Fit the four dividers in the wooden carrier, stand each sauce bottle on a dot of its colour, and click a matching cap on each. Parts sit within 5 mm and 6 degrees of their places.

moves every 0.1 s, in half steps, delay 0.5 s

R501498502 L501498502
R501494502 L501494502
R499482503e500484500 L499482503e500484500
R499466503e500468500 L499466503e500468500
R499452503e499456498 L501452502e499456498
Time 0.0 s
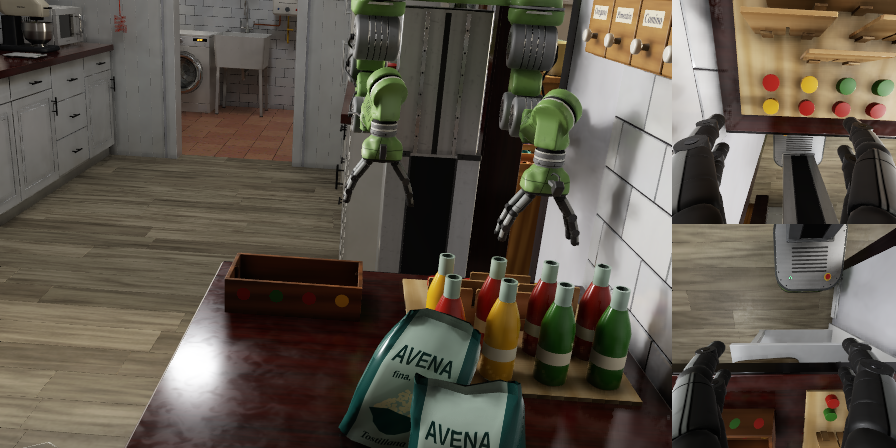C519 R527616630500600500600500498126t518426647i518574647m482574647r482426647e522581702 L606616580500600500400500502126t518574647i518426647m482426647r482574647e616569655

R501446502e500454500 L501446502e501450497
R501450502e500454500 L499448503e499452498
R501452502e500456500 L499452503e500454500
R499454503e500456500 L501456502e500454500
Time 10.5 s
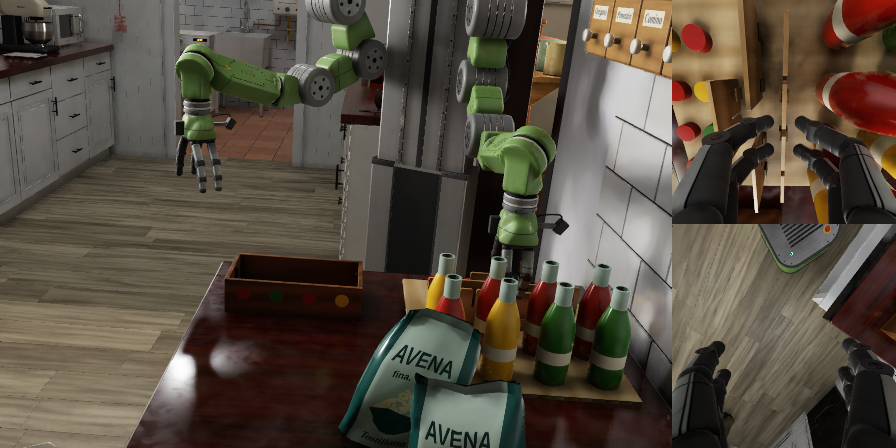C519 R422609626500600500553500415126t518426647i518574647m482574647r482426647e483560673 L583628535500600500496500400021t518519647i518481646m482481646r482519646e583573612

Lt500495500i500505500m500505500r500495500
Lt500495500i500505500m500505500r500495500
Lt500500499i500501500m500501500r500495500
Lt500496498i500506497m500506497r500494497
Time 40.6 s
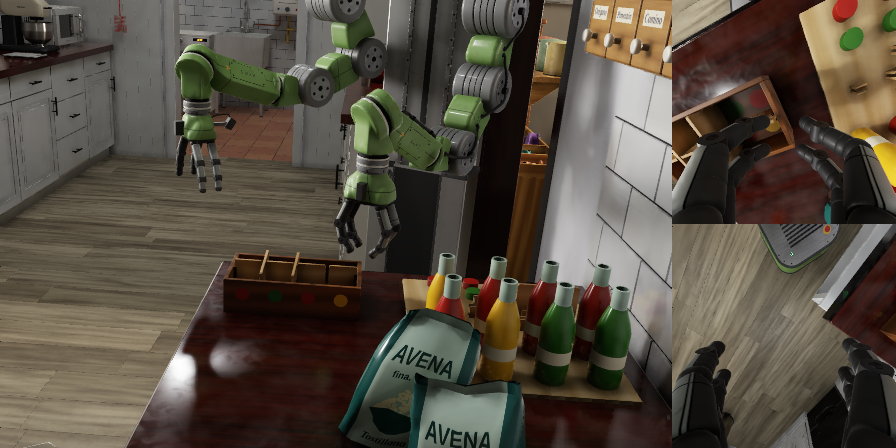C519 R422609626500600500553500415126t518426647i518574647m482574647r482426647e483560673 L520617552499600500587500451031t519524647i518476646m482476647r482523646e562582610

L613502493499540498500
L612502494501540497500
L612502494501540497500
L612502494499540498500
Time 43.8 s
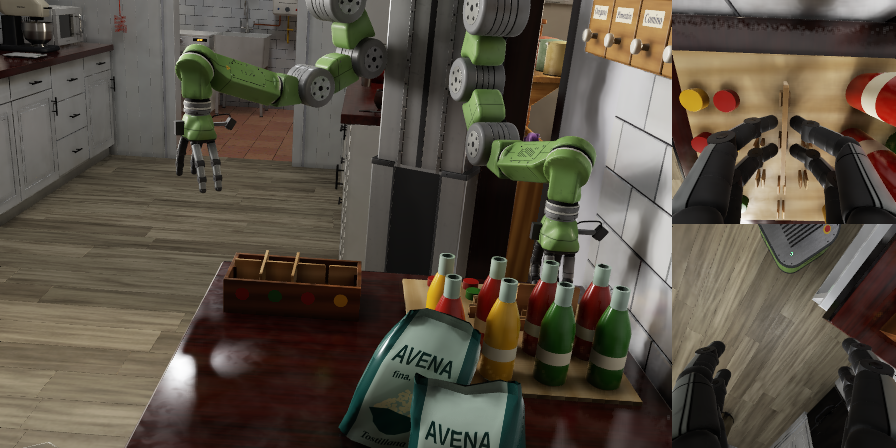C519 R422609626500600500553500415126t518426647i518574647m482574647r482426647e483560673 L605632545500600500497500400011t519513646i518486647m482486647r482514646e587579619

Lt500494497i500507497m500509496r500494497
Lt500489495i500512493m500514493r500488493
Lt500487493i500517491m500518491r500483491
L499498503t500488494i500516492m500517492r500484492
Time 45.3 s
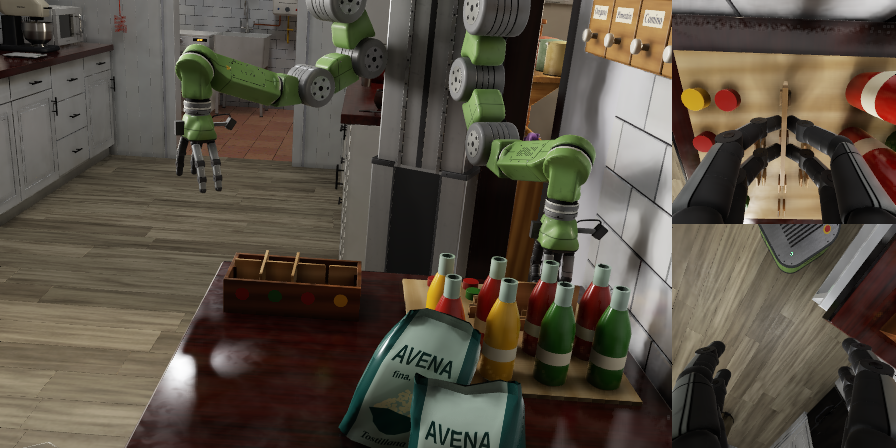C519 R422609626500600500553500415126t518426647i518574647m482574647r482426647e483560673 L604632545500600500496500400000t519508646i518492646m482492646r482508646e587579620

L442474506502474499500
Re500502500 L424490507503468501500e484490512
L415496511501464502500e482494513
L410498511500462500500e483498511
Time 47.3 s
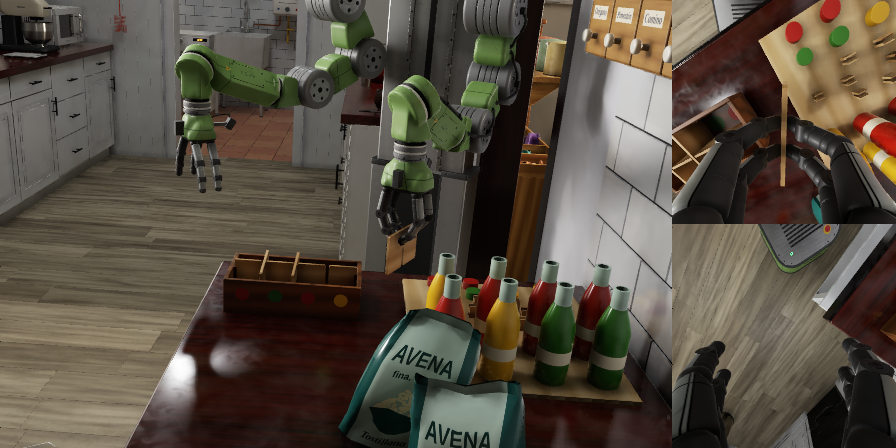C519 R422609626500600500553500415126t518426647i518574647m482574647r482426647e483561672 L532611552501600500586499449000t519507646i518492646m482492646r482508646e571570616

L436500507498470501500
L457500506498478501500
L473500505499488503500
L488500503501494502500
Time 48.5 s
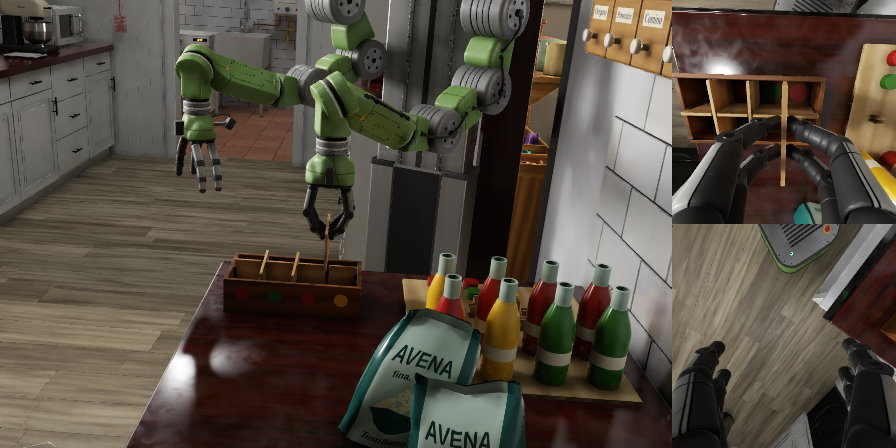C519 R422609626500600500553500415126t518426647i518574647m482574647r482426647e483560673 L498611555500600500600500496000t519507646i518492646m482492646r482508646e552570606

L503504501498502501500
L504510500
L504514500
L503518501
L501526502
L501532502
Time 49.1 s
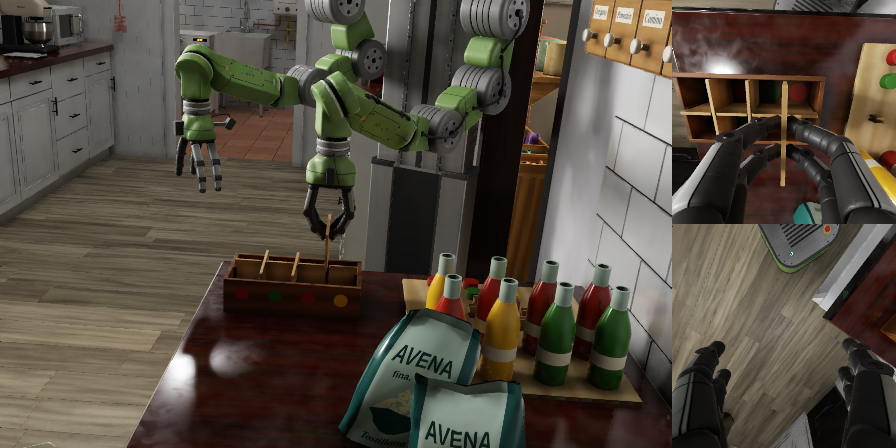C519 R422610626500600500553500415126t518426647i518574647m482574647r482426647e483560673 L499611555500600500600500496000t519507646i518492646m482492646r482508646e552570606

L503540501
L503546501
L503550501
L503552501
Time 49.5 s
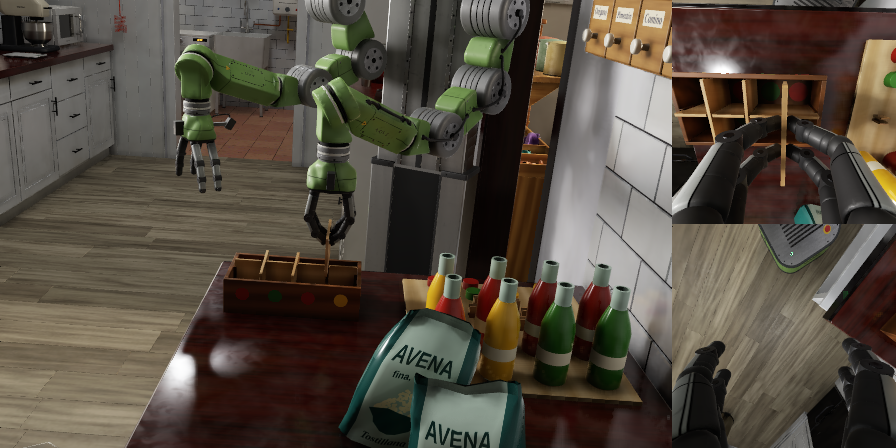C519 R422610626500600500553500415126t518426647i518574647m482574647r482426647e483560673 L499614555500600500600500495000t519507646i518492646m482492646r482508646e553572607

L501542502
L501528502
L502514503
hold
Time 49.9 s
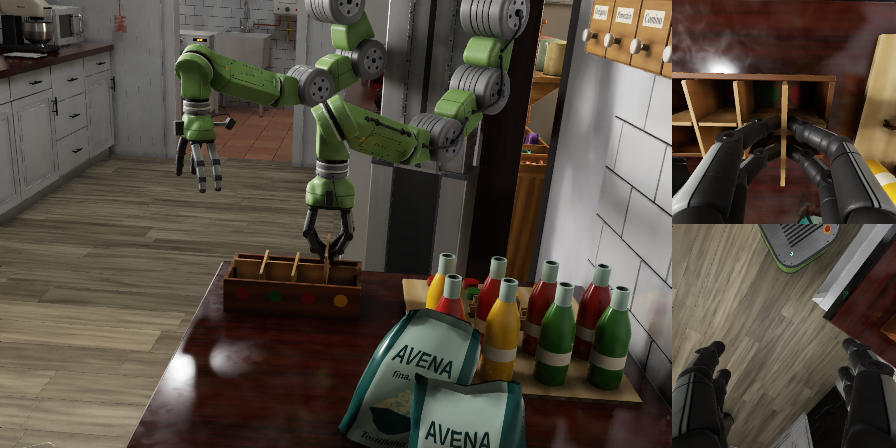C519 R422610626500600500553500415126t518426647i518574647m482574647r482426647e483560673 L499623555500600500600500495000t519507646i518492646m482492646r482508646e553575608

hold
L503500501t500489495i500516492m500515493r500484492
Lt500491496i500512494m500512495r500488494
L503498501t500497499i500504499m500504499r500496499
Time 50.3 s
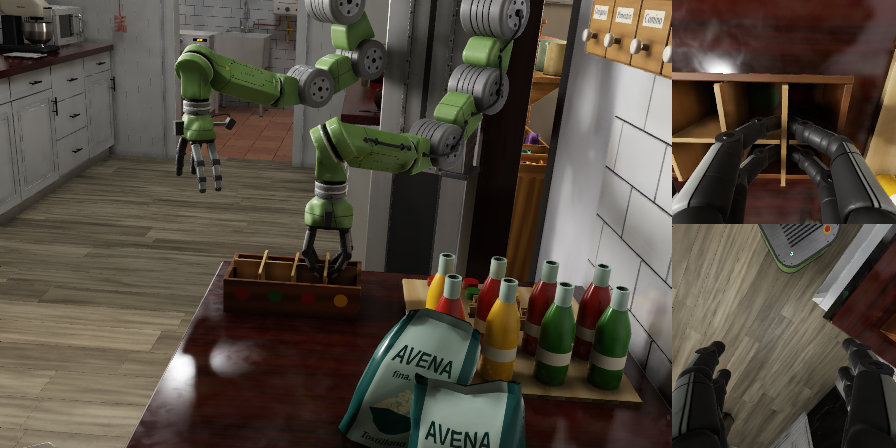C519 R422610626500600500553500415126t518426647i518574647m482574647r482426647e483560673 L499631555500600500600500495000t519508646i518492646m482492646r482508646e554578608

L503496501t500501500i500499500m500499500r500501500
L503484501t500501500i500499500r500501500
L503468501500502500500t500502499i500499499m500499499r500502499
L504446500t500502500i500498500m500498500r500502500
L508432497500506500500t500506500i500495500m500494500r500506500
L515436490500514500500t500511500i500489500m500489500r500511500
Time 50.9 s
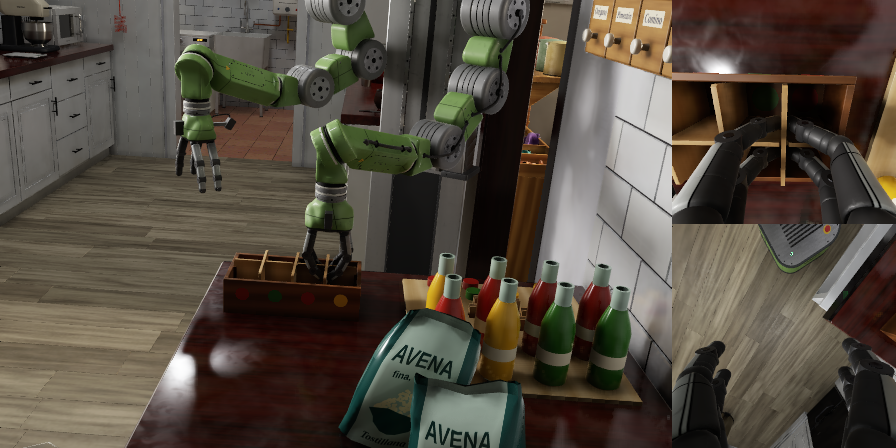C519 R422610626500600500553500415126t518426647i518574647m482574647r482426647e483560673 L499633555500600500600500495000t519508646i518491646m482492647r482508646e554578608

L527452483502522499500t500510500m500490500r500510500
L536466475502530499500
L543476471500534500500
L546478469500538500500
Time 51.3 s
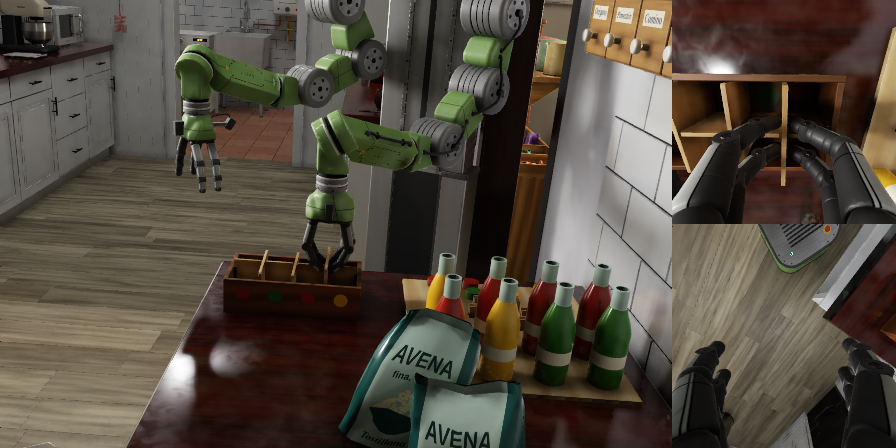C519 R422610626500600500553500415126t518426647i518574647m482574647r482426647e483560673 L499626555500600499600500494005t519510646i518489646m482490646r482511646e554577608

L548478467500540500500
L546480469499540498500
L546480469499540498500
L546480469500540500500
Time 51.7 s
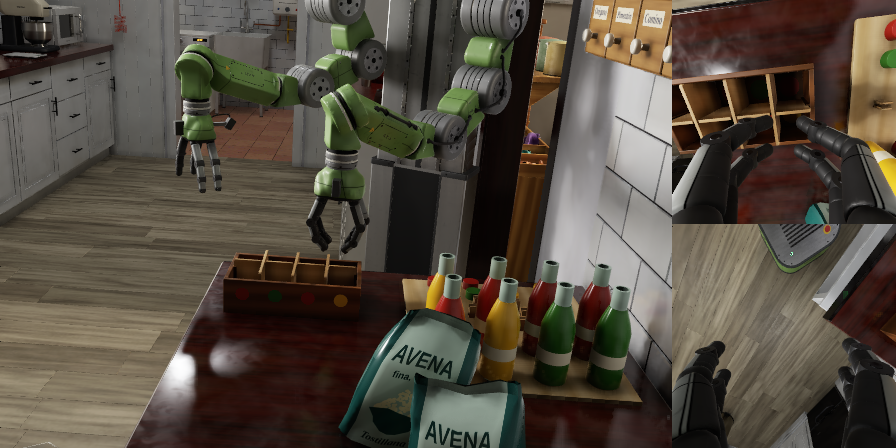C519 R422610626500600500553500415126t518426647i518574647m482574647r482426647e483560673 L504615551500600500598500479026t519521646i518479646m482479647r482521646e555572606

L545480467500538500500
L545480467500538500500
L546478469499540498500
L546478469499540498500
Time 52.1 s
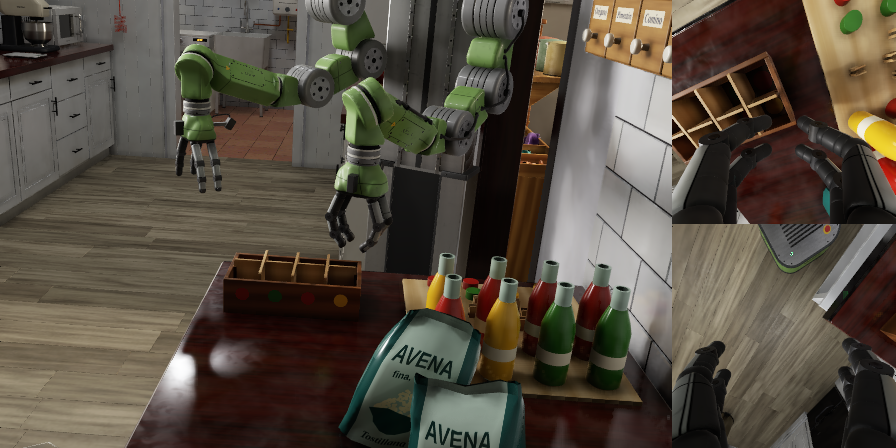C519 R422609626500600500553500415126t518426647i518574647m482574647r482426647e483560673 L513611544499600500588500453027t519522646i518478646m482478647r482522646e559569604

L546478469500540500500
L545480470500540500500
L546482469497540499500
L546486469497538499500
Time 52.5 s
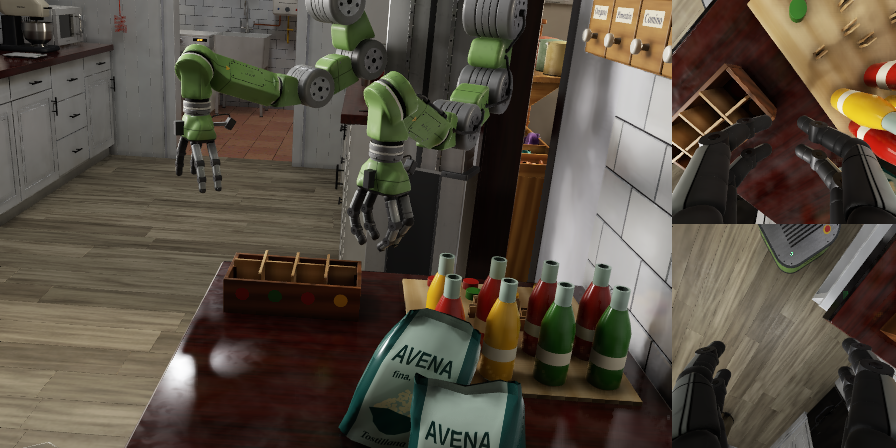C519 R422609626500600500553500415126t518426647i518574647m482574647r482426647e483560673 L521608538499600500573501432027t519522646i518478646m482478647r482522646e562565600

L546490469500538500500
L545494470500540500500
L545500470499540498500
L540504473499534498500
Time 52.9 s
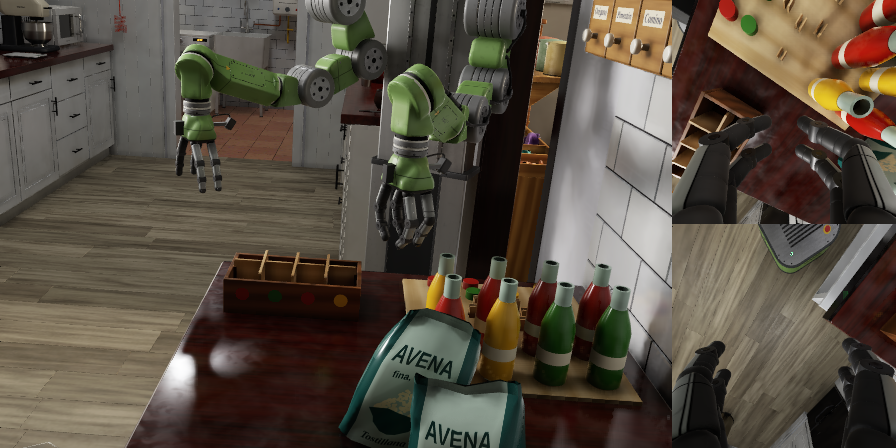C519 R422609626500600500553500415126t518426647i518574647m482574647r482426647e483560673 L532603530499600501547501412027t519522646i518478646m482478647r482522646e565560597

L533506477500528500500
L524506485498520501500
L516506492498514501500
hold
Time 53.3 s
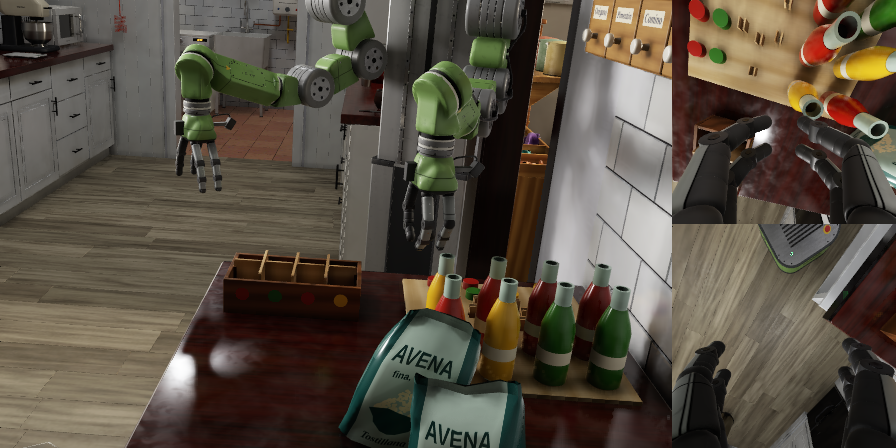C519 R422609626500600500553500415126t518426647i518574647m482574647r482426647e483560673 L542601523499600500520500402027t519522646i518478646m482478647r482522646e568557593

L503498501
hold
hold
hold
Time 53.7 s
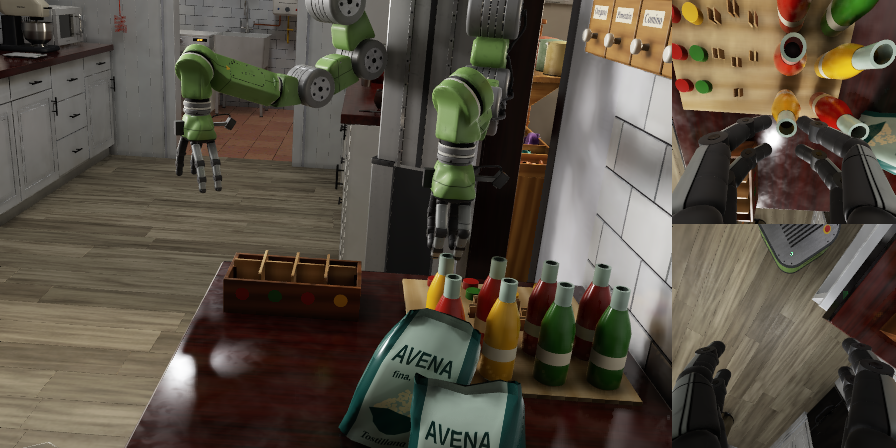C519 R422609626500600500553500415126t518426647i518574647m482574647r482426647e483560673 L548602517499600500499500400027t519522646i518478646m482478647r482522646e570555590

hold
hold
L500498504
hold
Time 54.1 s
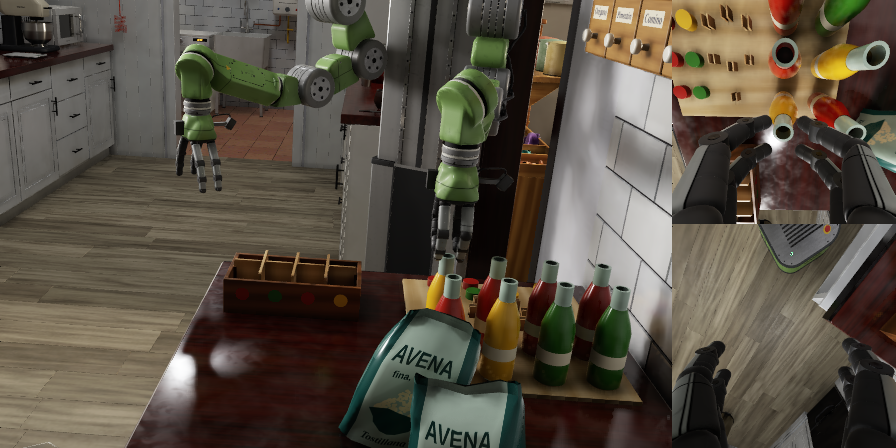C519 R422609626500600500553500415126t518426647i518574647m482574647r482426647e483560673 L549603517499600500496500400027t519522646i518478646m482478647r482522646e570555590

L499498503
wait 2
L501508502t500496500i500504500m500505500r500496500
L501516502501500497500
L501524502t500496500i500504500m500505500r500496500
L501528502t500496500i500504500m500505500r500496500
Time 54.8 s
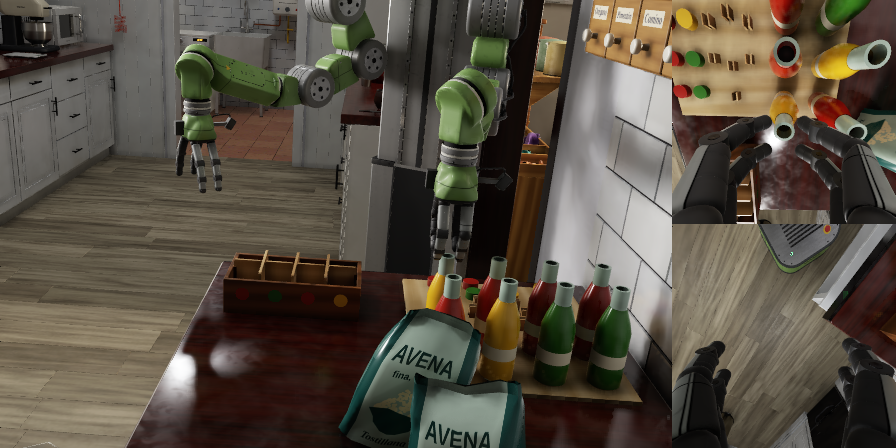C519 R422609626500600500553500415126t518426647i518574647m482574647r482426647e483560673 L549603517499600500496500400027t519522646i518478646m482478647r482522646e570556590

L501526502t500496500i500504500m500505500r500496500
L501518502t500496500i500504500m500505500r500496500
Lt500496500i500504500m500505500r500496500
Lt500496500i500504500m500505500r500496500
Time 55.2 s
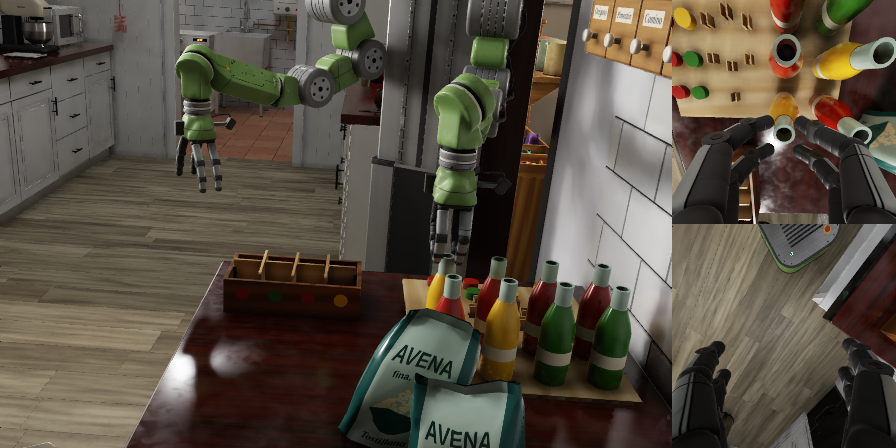C519 R422609626500600500553500415126t518426647i518574647m482574647r482426647e483560673 L549605517500600500496500400021t519518646i518481646m482482647r482519646e570556590

Lt500496500i500504500m500505500r500496500
Lt500495500i500499500m500506500r500496500
L501500502t500501500i500499500r500496500
Lt500502500r500495500
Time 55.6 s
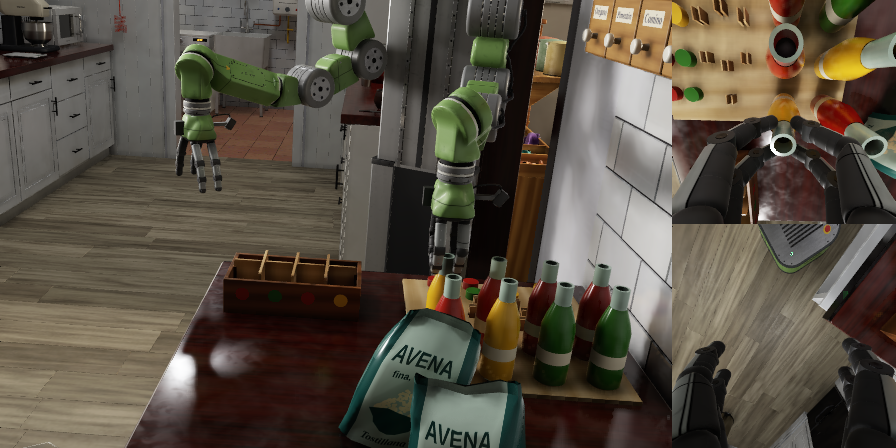C519 R422609626500600500553500415126t518426647i518574647m482574647r482426647e483560673 L549610517501600500496500400011t519513646i518486646m482488647r482514646e570559590

Lr500495500
Lt500494498i500507497m500509496r500493497
Lt500485493i500520490m500521488r500481489
Lt500483492i500523489m500525486r500478487
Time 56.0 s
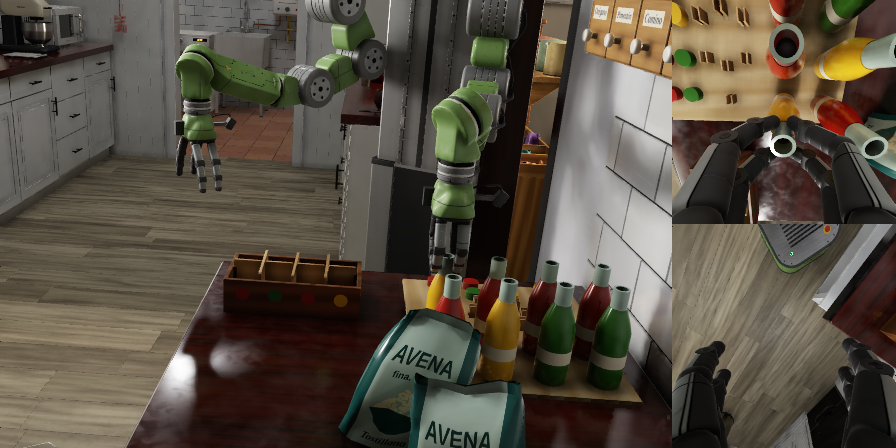C519 R422609626500600500553500415126t518426647i518574647m482574647r482426647e483560673 L549610517501600500496500400006t519509647i518487647m482494647r482510646e570559590

Lt500484491i500523488m500528482r500474484
L499492503t500482490i500525485m500532478r500470480
L498488504t500481488i500527483m500534476r500468478
L494478506t499479487i500529481m500536474r500466476
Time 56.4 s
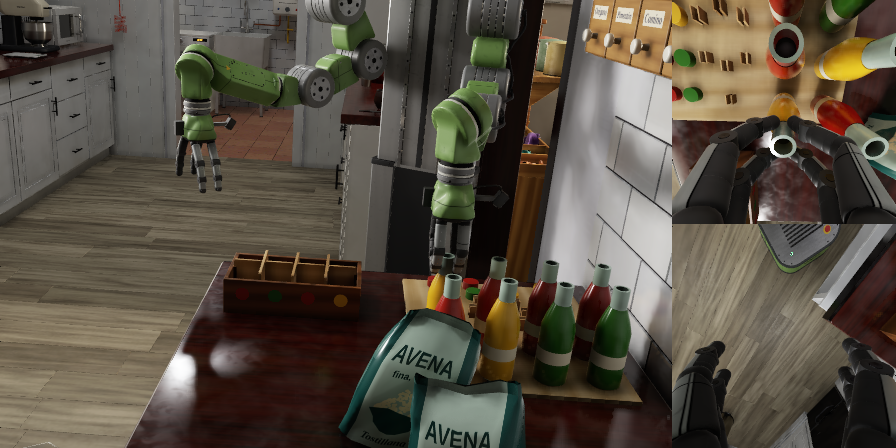C519 R422609626500600500553500415126t518426647i518574647m482574647r482426647e483560673 L549610517501600500496500400003t519509646i518490645m482495647r482507647e570559590

L489468509498500501500t499476484i500533477m500539469r500463472
L475458516t499474482i500536473m500542465r500459468
L463446523t500473481i500537471m500543463r500458466
L446440531
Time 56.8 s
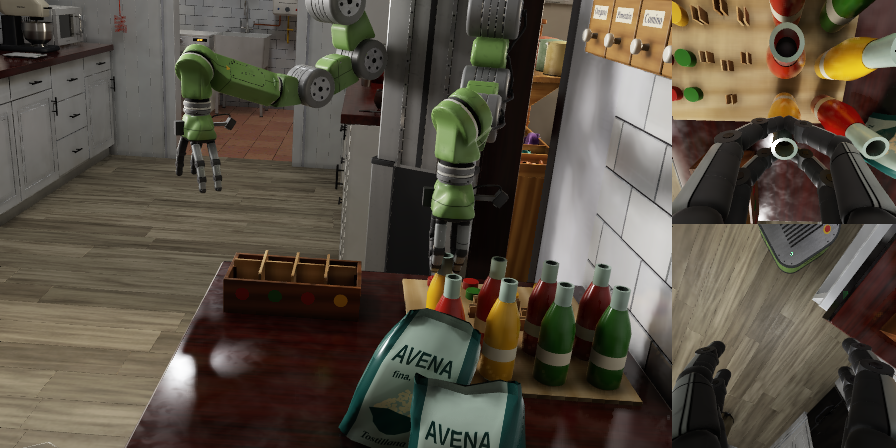C519 R422609626500600500553500415126t518426647i518574647m482574647r482426647e483560673 L549610517501600500496500400000t519505644i518494644m482496646r482506646e570559590

L433440537
L423448543
L417454548
L411466551
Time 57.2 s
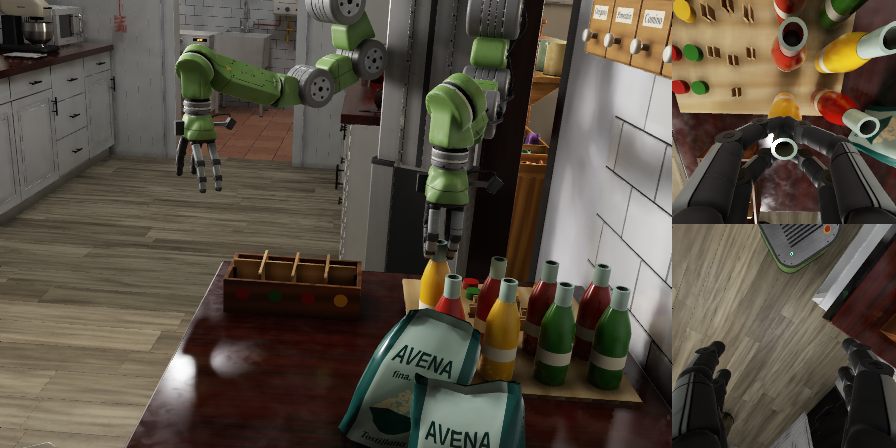C519 R422609626500600500553500415126t518426647i518574647m482574647r482426647e483560673 L545604519500600499496499400000t519504644i518495643m482497646r482506645e569557591

L408478553
L405488552501500502500e461488513
L404492553
L405496552
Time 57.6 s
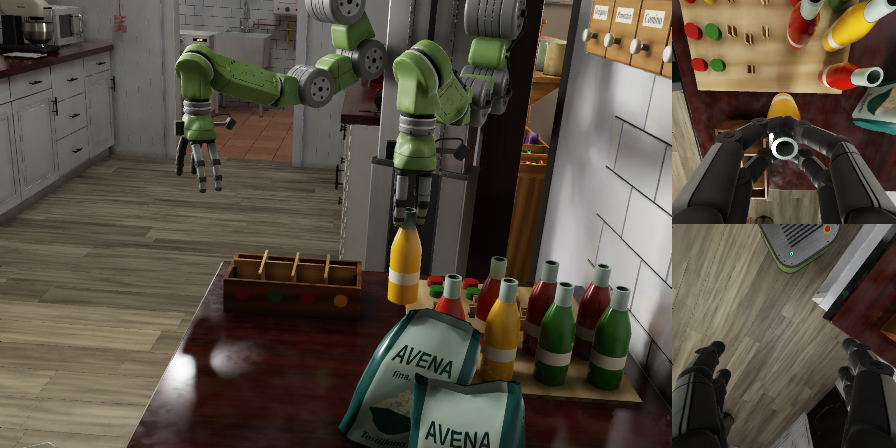C519 R422609626500600500553500415126t518426647i518574647m482574647r482426647e483560673 L530592527500600499496499400000t519504644i518495643m482497646r482506645e564552594

L405498555
L405496555
L404496553
L405494552
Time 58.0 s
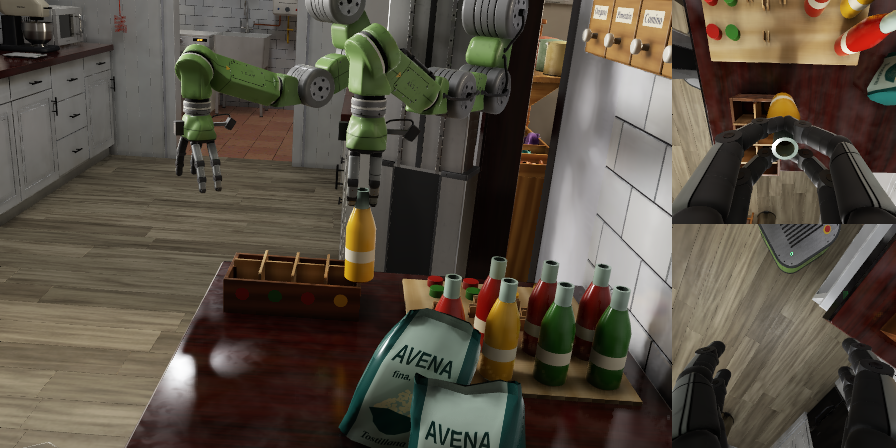C519 R422609626500600500553500415126t518426647i518574647m482574647r482426647e483560673 L510589538500600499496500400000t519504644i518495643m482497646r482506645e555549597

L410494552
L415496549
L423496543
L440494535
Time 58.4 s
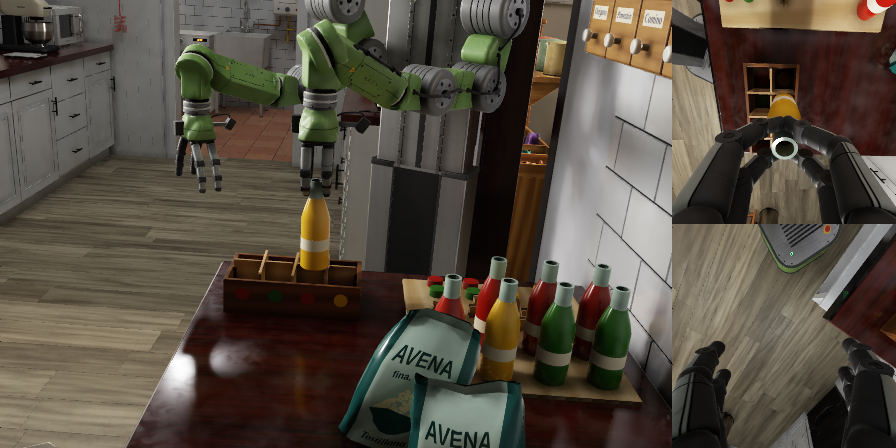C519 R422610626500600500553500415126t518426647i518574647m482574647r482426647e483560673 L489589549501600500496500400000t519504644i518495643m482497646r482506645e545548599

L455494526
L475496516
L488496507
hold
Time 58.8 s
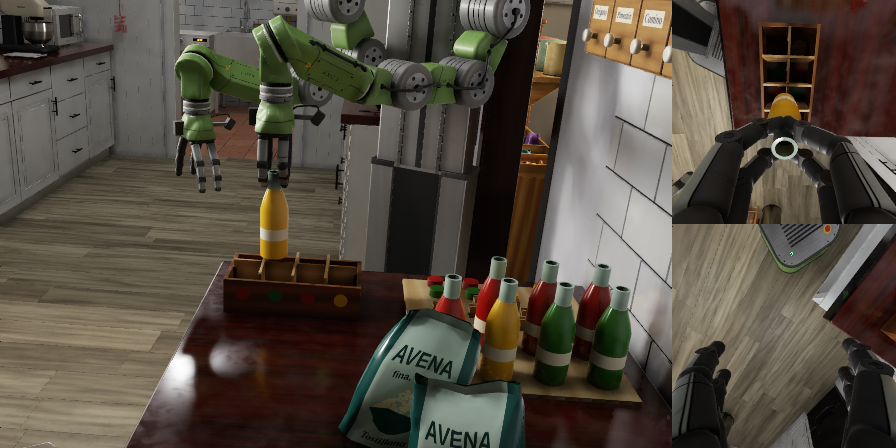C519 R422610626500600500553500415126t518426647i518574647m482574647r482426647e483560673 L470589560501600500496500400000t519504644i518495643m482497646r482506645e533547601

hold
hold
L504496502
hold
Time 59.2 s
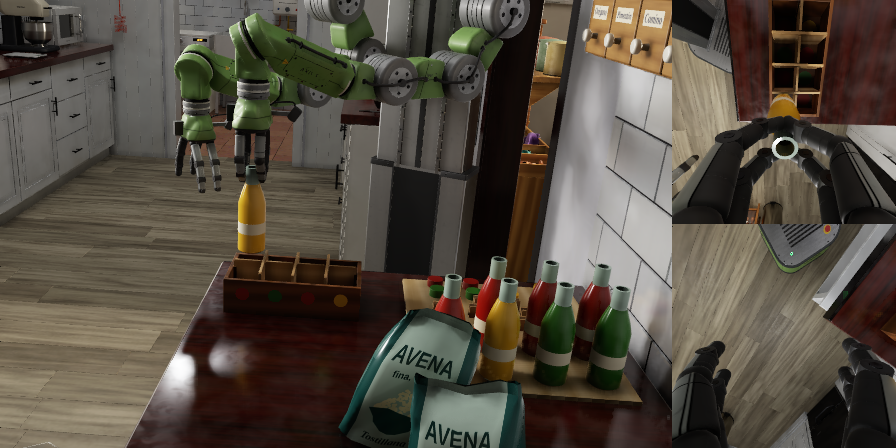C519 R422610626500600500553500415126t518426647i518574647m482574647r482426647e483560673 L460589564500600500496500400000t519504644i518495643m482497646r482506645e526544602

hold
L506494501
hold
hold
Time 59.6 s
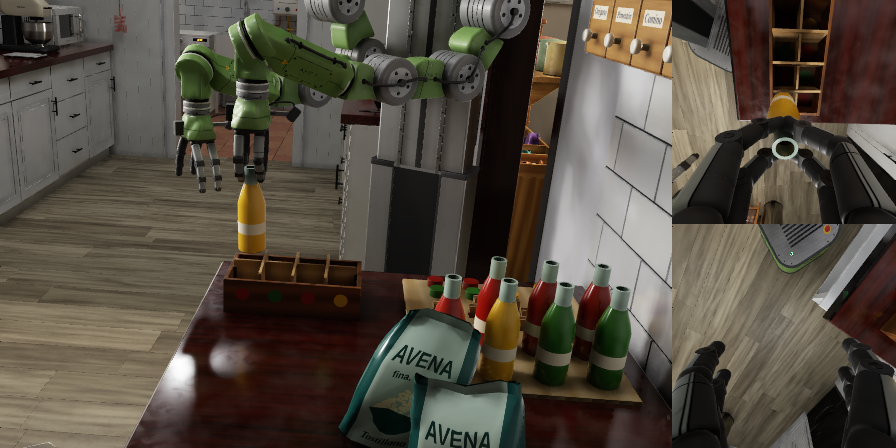C519 R422610626500600500553500415126t518426647i518574647m482574647r482426647e483560673 L460589565500600500496500400000t519504644i518495643m482497646r482506645e525544602

hold
L504506502
L504514502
L503522501
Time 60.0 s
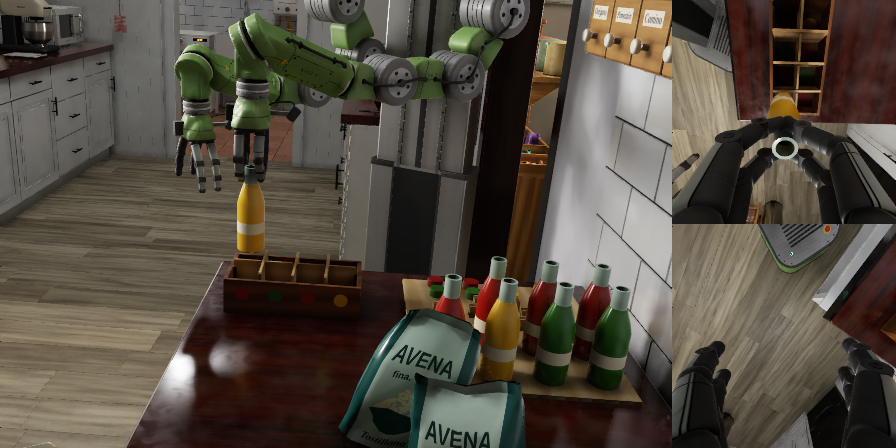C519 R422610626500600500553500415126t518426647i518574647m482574647r482426647e483560673 L460589565500600500496500400000t519504644i518495643m482497646r482506645e525545603

L503526501
L504530502
L504532502
L503540501
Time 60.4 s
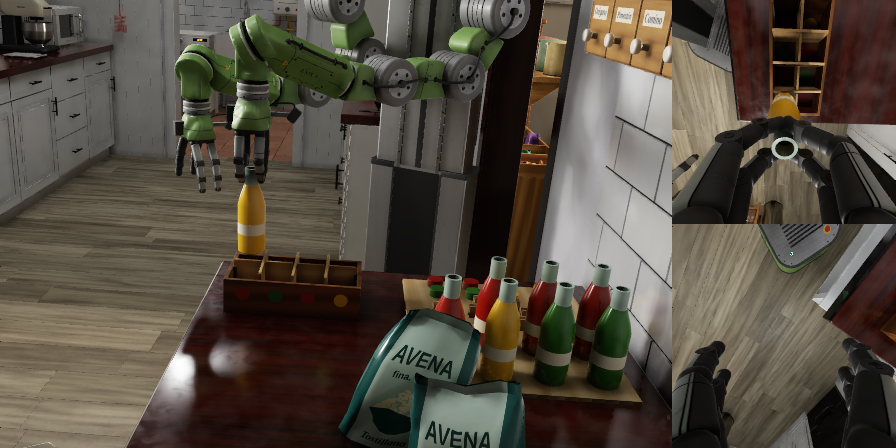C519 R422610626500600500553500415126t518426647i518574647m482574647r482426647e483560673 L460590565500600500496500400000t519504644i518495643m482497646r482506645e526545603

L504550502
L504548502
L504540502
L503528501
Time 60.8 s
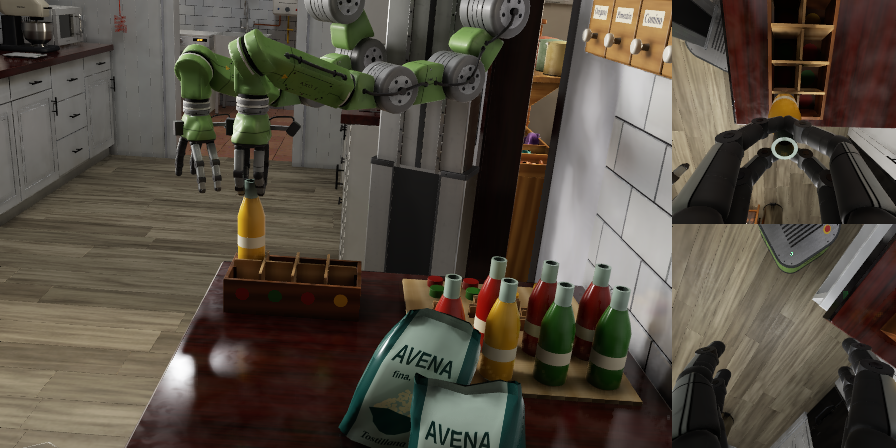C519 R422610626500600500553500415126t518426647i518574647m482574647r482426647e483560673 L460597565500600500496500400000t519504644i518495643m482497646r482506645e526549603

L503520501
L503508501
hold
L506504501
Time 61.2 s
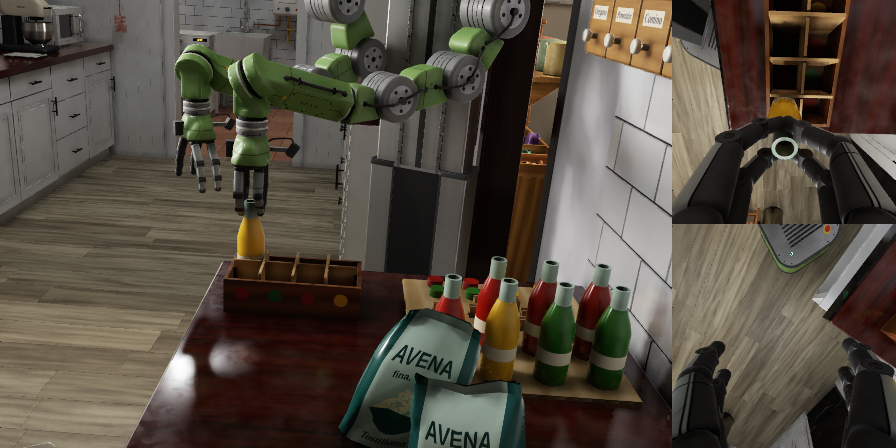C519 R422610626500600500553500415126t518426647i518574647m482574647r482426647e483560673 L460607565500600500496500400000t519504644i518495643m482497646r482506645e527553603

hold
L504506500i500537472
L506508501t499483488i500527482m500531476r500469478
Lt499502498i500504497m500505494r500494494
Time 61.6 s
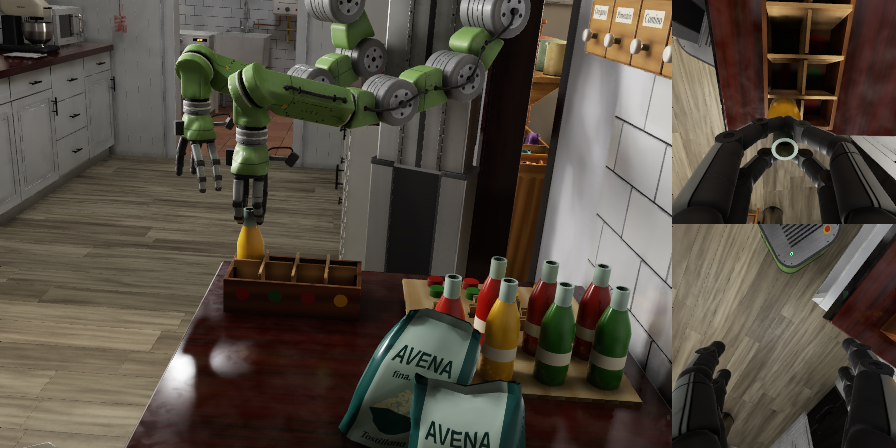C519 R422609626500600500553500415126t518426647i518574647m482574647r482426647e483560673 L460610565500600500496500400000t519504644i518495643m482497646r482506645e527555603

L506510501t499516503i500486503m500484501r500513501
L504506502t500516503i500483504m500482502r500516502
L504490502t500513503i500483504m500483502
L504472502i500490502
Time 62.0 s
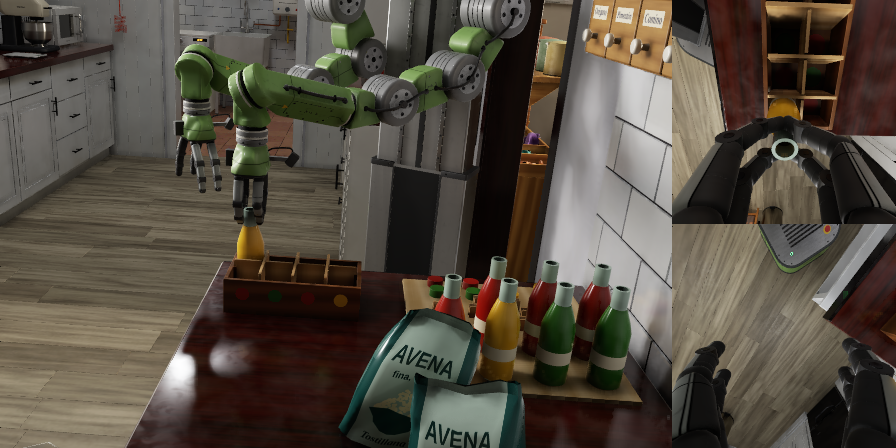C519 R422610626500600500553500415126t518426647i518574647m482574647r482426647e483560673 L460611564499600500496500400000t519504644i518495643m482497646r482506645e527555603

L504448502i500497500m500497500
L507434500r500501500
L518438496
L535456488
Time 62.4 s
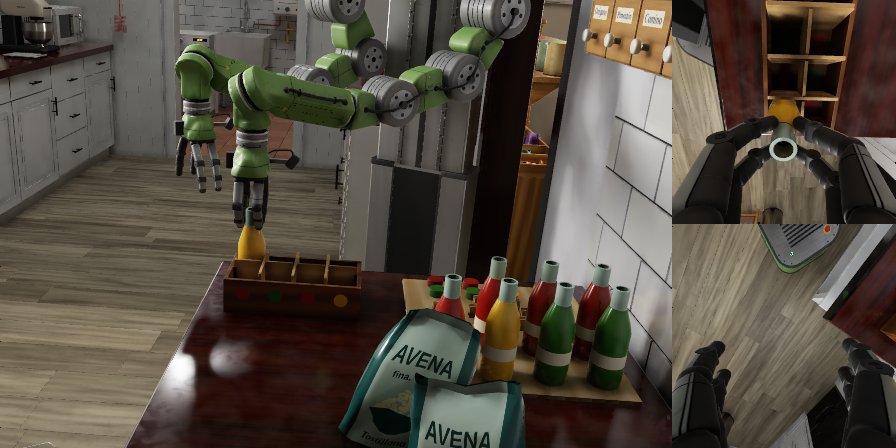C519 R422610626500600500553500415126t518426647i518574647m482574647r482426647e483560673 L460612565500600500496500400020t518519646i518483646m482483646r482517646e527556603

L559478477
L580494466
L596502461
L606502457
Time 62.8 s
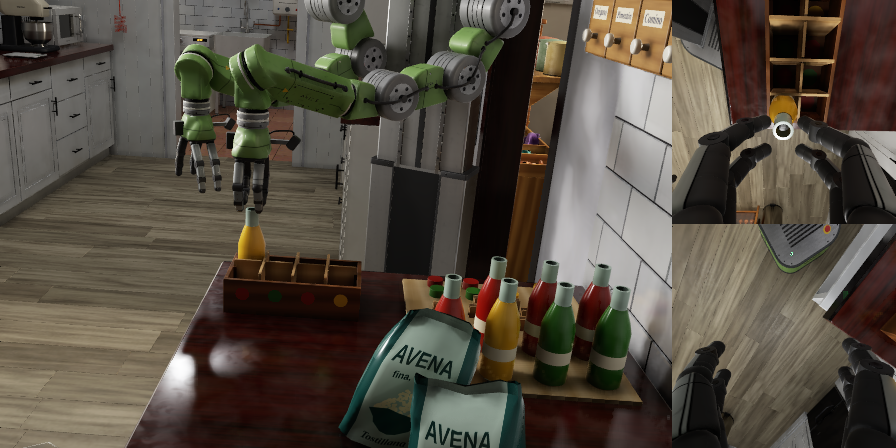C519 R422610626500600500553500415126t518426647i518574647m482574647r482426647e483560673 L461600564499600500496500400028t518522647i518478646m482478646r482522647e527552603

L607502456
L607502456
L607502456
Re499502498 L607502456e552496496
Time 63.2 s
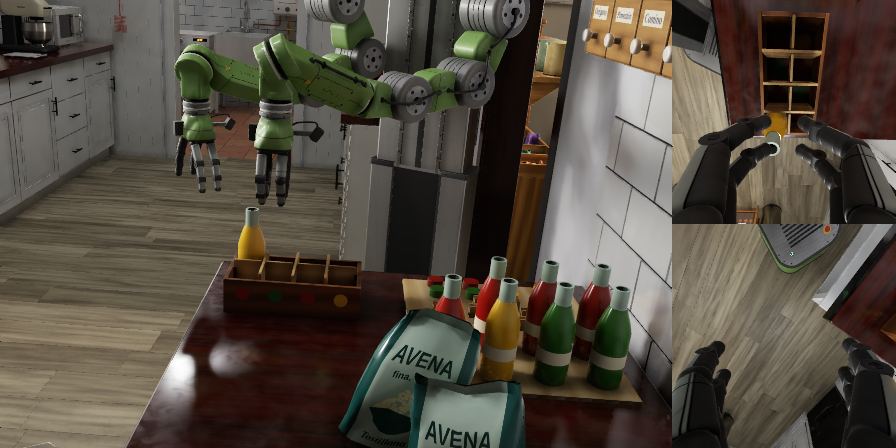C519 R422610626500600500553500415126t518426647i518574647m482574647r482426647e483560673 L474597559499600500496500400028t518522647i518478646m482478646r482522647e534553602

L606502455
L604502456
L606504457
L606500457
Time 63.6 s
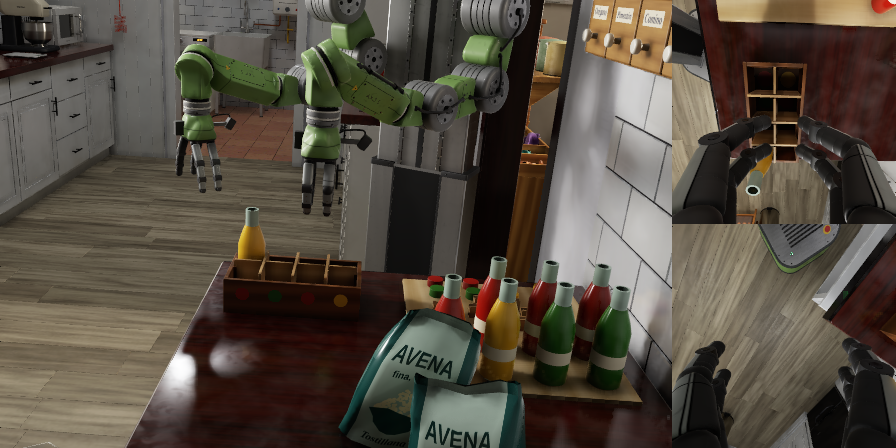C519 R422609626500600500553500415126t518426647i518574647m482574647r482426647e483560673 L496597549499600500496500400028t518522647i518478646m482478646r482522647e547557602

L607500456
L606502457
L606502457
L604502456
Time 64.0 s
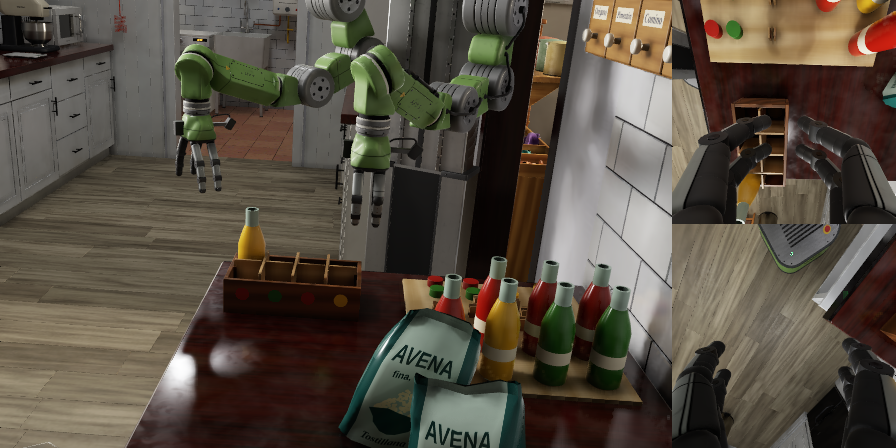C519 R422610626500600500553500415126t518426647i518574647m482574647r482426647e483560673 L518598540499600500496500400028t518522647i518478646m482478646r482522647e558557601

L603504457
L599508459
L591512464
L575516469
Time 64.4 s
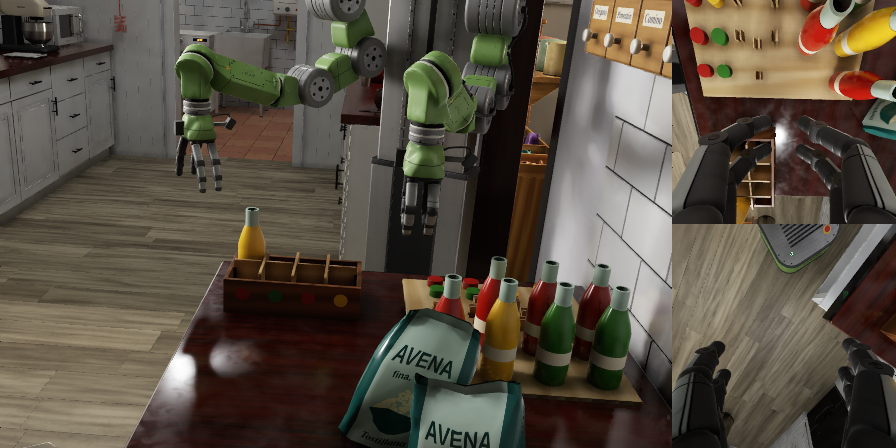C519 R422609626500600500553500415126t518426647i518574647m482574647r482426647e483560673 L540598530499600500496500400028t518522647i518478646m482478646r482522647e567557599

L554514480
L533510489
L514504496
hold
